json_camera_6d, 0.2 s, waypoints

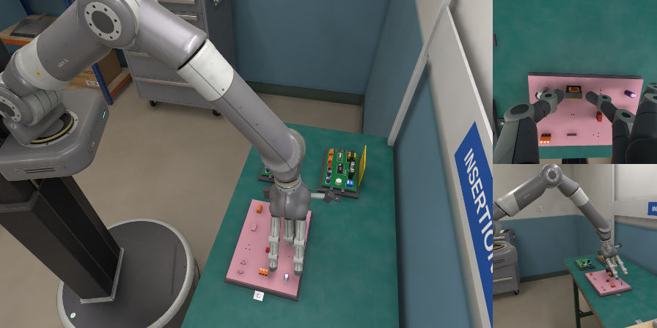R 131 174 859, 19 74 65, -28 67 -68, 40, tips 0 -32 176, 30 123 159, 0 31 178, -30 124 157. Camera 811, -4 -69 -73
{"arm": {"position": [0.131, 0.174, 0.859], "rotation": [0.940, 0.055, -0.338, -0.284, 0.675, -0.681], "gripper": 0.040, "thumb": [0.000, -0.032, 0.176], "index": [0.030, 0.123, 0.159], "middle": [0.000, 0.031, 0.178], "ring": [-0.030, 0.124, 0.157]}}

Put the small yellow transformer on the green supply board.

{"arm": {"position": [0.131, 0.180, 0.865], "rotation": [0.939, 0.054, -0.339, -0.284, 0.675, -0.681], "gripper": 0.040, "thumb": [0.000, -0.033, 0.176], "index": [0.030, 0.125, 0.157], "middle": [0.000, 0.031, 0.178], "ring": [-0.030, 0.124, 0.157]}}
